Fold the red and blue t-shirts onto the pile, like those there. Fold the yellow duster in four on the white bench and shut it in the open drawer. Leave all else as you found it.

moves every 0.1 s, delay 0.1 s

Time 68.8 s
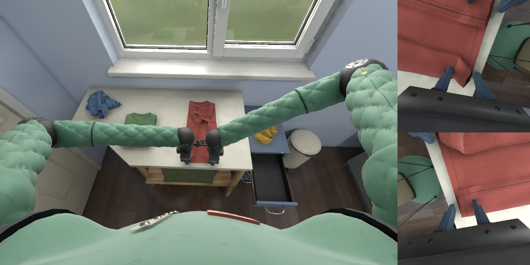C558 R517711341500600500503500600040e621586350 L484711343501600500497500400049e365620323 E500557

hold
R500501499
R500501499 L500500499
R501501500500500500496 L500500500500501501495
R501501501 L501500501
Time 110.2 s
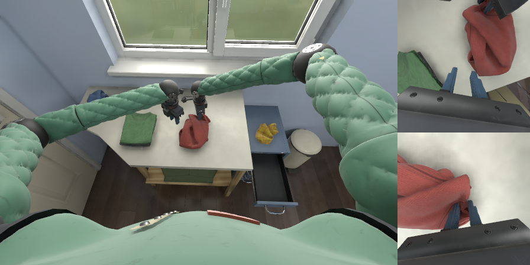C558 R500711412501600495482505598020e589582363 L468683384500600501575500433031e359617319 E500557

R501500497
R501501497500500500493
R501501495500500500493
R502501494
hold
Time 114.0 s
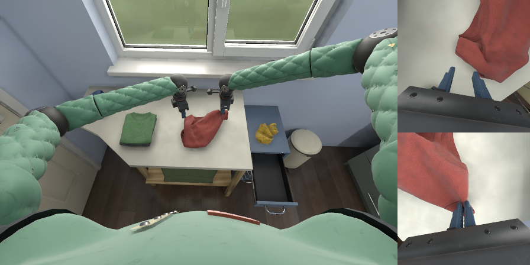C558 R533696409499600500503500600005e622566353 L477690402500600499534499406041e373615332 E500557

L507504513501511500500
L505502510500508500500
L503500505500504500500
hold
hold
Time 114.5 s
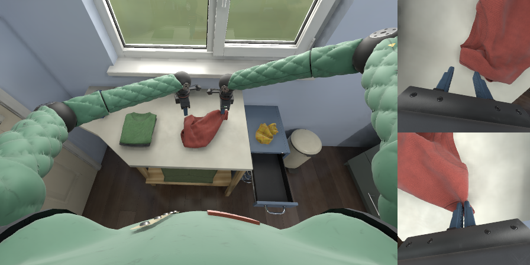C558 R533696409499600500503500600005e622566353 L479691407500600499522499403045e377615335 E500557

hold
hold
L501511501500498500497
L503523504499497500495e517509504
L504527503498497499500
L502526502498497499500
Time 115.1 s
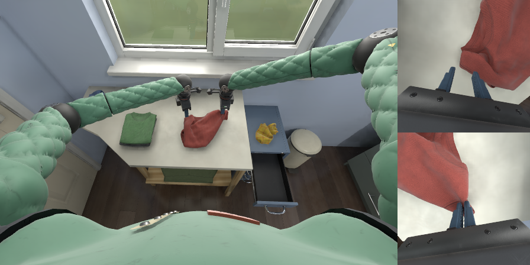C558 R533696409499600500503500600005e622566353 L480698409500600498525498403040e380616335 E500557

L502527500498498499500
L500524499
L499515499
L500504498500500500500
hold
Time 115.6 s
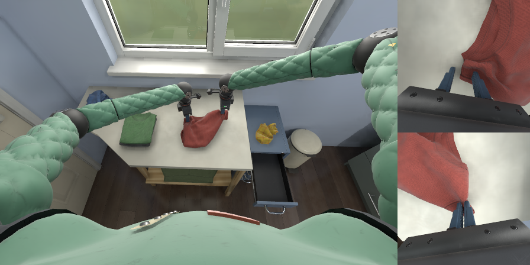C558 R533696409499600500503500600005e622566353 L481710409501600496527495404040e384622334 E500557

L500498499
hold
hold
hold
L499498499
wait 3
L500499499
L500500499
hold
L500500499
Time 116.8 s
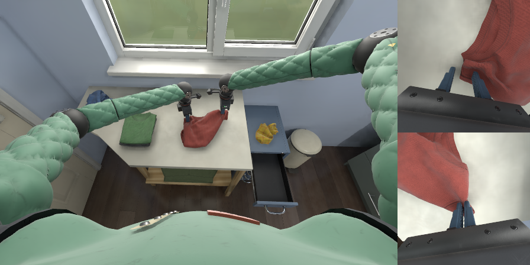C558 R533696409499600500503500600005e622566353 L481710409501600495527495404040e385622334 E500557

hold
hold
L499499499500500500494
L500499498
L500499497500500500487
L500499496
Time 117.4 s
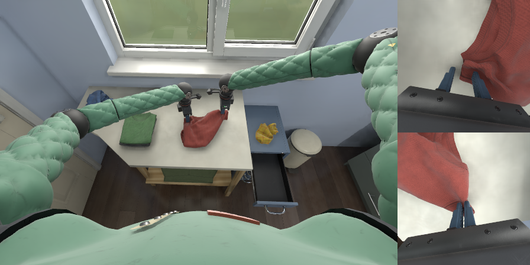C558 R533696409499600500503500600005e622566353 L481711409501600495527495404040e385622334 E500557

L500499496500500500481
L501499497
L501498497500500500487
L500499497
L500500496501500500492
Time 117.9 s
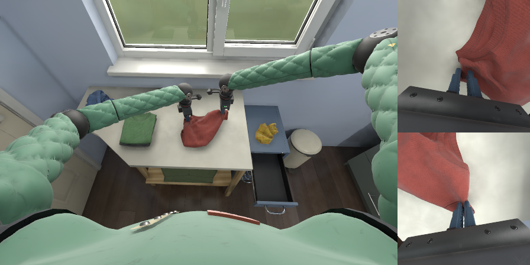C558 R533696409499600500503500600005e622566353 L481711407501600495527495404015e384623333 E500557

L501500495501500500492
L501500495
hold
hold
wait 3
R500497497 L494489498500504500500
